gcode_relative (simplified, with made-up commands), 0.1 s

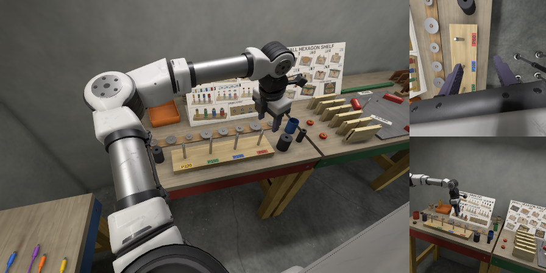R 572 -406 237, 4 -24 -97, -100 -7 -2, 58. Base. Head -24 46. Camera 244 -32 628, 64 -28 -71, -40 -92 0

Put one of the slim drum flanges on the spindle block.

G91 G1 X19.4 Y-4.6 Z-14.5 A-1.1 B-0.7 C7.4 S58.2
